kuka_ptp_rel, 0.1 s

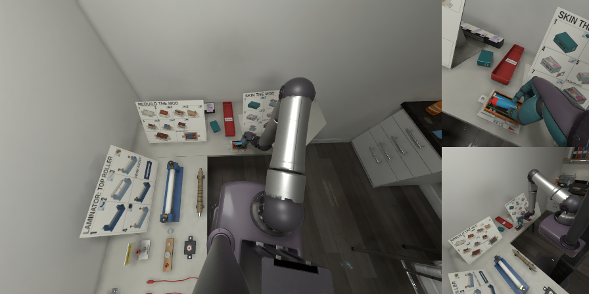R joints 3 71 1 107 -35 -40 27, 502 92 893, -4 31 -95, 98 19 2, 4, tips 15 33 124, 16 59 125, 7 45 63, -10 43 56, -22 42 51. Torso joints 906. Base. Camera 5 164 1771, 45 7 -89, 16 -99 0

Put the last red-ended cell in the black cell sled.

PTP_REL {A1 0.56, A2 -0.82, A3 0.04, A4 0.64, A5 1.43, A6 0.03, A7 0.73}
GRIP(0.0)
